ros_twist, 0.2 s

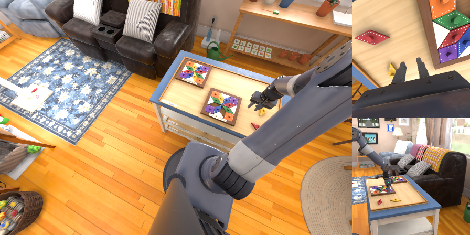R 506 -100 64, 8 -1 -100, 8 100 0, 31. Base. Head 25 66. Camera -5 178 693, 37 17 -91, 42 -91 0

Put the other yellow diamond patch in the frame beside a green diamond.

twist: {linear: {x: 0.098, y: -0.205, z: -0.006}, angular: {x: 0.03, y: 0.17, z: -0.53}}
gripper: {position: 0.031}
cmd_vel: {linear: {x: 0.000, y: 0.000}, angular: {z: 0.00}}
head: {pan: 0.00, tilt: 0.00}
